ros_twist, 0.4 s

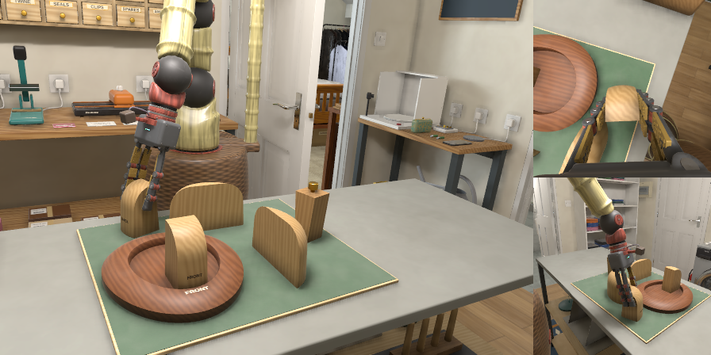R 508 -110 88, 21 -25 -95, -75 -66 1, 50. Base. Camera 1430 22 453, -94 15 -32, 14 99 6

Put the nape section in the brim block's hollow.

twist: {linear: {x: 0.026, y: 0.012, z: 0.140}, angular: {x: 0.00, y: 0.00, z: -0.35}}
gripper: {position: 0.040}
cmd_vel: {linear: {x: 0.000, y: 0.000}, angular: {z: 0.000}}
